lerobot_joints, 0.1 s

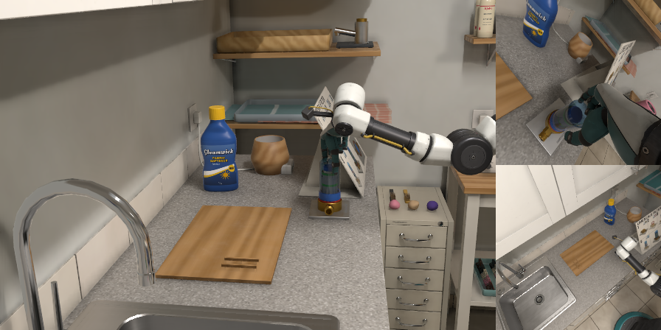R joints 46 1 67 -36 -101 67, 581 -341 137, 0 1 -100, 20 -98 -1, 45, tips 15 6 124, 15 88 125, 6 43 73, -10 40 63, -21 40 56. Torso joints 440. Base. Camera 740 1132 603, 4 -95 -30, -100 -3 -4
{"j1.pos": 45.5, "j2.pos": 1.1, "j3.pos": 67.2, "j4.pos": -35.7, "j5.pos": -101.2, "j6.pos": 67.1, "grip.pos": 46, "thumb_x.pos": 15.4, "thumb_y.pos": 6.1, "thumb_z.pos": 124.3, "index_x.pos": 14.9, "index_y.pos": 87.7, "index_z.pos": 125.4, "middle_x.pos": 6.5, "middle_y.pos": 43.5, "middle_z.pos": 72.7, "ring_x.pos": -10.0, "ring_y.pos": 40.1, "ring_z.pos": 63.2, "little_x.pos": -21.4, "little_y.pos": 39.7, "little_z.pos": 56.0, "t1.pos": 439.7, "forward.pos": 0.0, "left.pos": 0.0, "turn_left.pos": 0.0}

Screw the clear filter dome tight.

{"j1.pos": 37.9, "j2.pos": 5.0, "j3.pos": 83.0, "j4.pos": -21.7, "j5.pos": -93.3, "j6.pos": 39.4, "grip.pos": 47, "thumb_x.pos": 15.6, "thumb_y.pos": 5.5, "thumb_z.pos": 124.3, "index_x.pos": 14.9, "index_y.pos": 87.9, "index_z.pos": 125.3, "middle_x.pos": 6.5, "middle_y.pos": 43.7, "middle_z.pos": 73.1, "ring_x.pos": -10.0, "ring_y.pos": 40.1, "ring_z.pos": 65.2, "little_x.pos": -20.6, "little_y.pos": 38.7, "little_z.pos": 58.2, "t1.pos": 439.7, "forward.pos": 0.0, "left.pos": 0.0, "turn_left.pos": 0.0}
